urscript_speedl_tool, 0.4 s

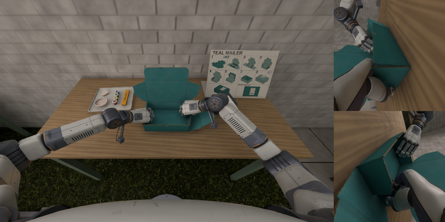R 114 548 446, -3 87 49, -100 -1 -5, 0, tips 11 40 123, 21 54 125, 4 53 125, -13 53 121, -26 50 109. L -116 562 424, 8 77 64, -99 11 -1, 5, tips 13 -35 124, 21 -54 123, 4 -56 123, -13 -57 121, -27 -64 109. Base. Head 0 50. Camera 1366, 0 76 65, 100 0 0

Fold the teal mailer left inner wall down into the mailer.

speedl(in_tool([0.000, 0.000, 0.000, 0.00, 0.00, 0.00]), a=5) # right
rq_move(255) # right
set_thumb([0.000, 0.000, 0.000]) # right
set_index([0.000, 0.000, 0.000]) # right
set_middle([0.000, 0.000, 0.000]) # right
set_ring([0.000, 0.000, 0.000]) # right
set_little([-0.001, 0.005, -0.001]) # right
speedl(in_tool([-0.027, -0.006, -0.032, 0.00, 0.00, 0.00]), a=5) # left
rq_move(255) # left
set_thumb([-0.003, 0.016, 0.007]) # left
set_index([0.001, -0.008, 0.003]) # left
set_middle([0.002, -0.006, 0.002]) # left
set_ring([-0.001, -0.002, 0.002]) # left
set_little([0.000, 0.000, 0.000]) # left
set_base([0.000, 0.000, 0.000])
set_head([0.00, 0.00])
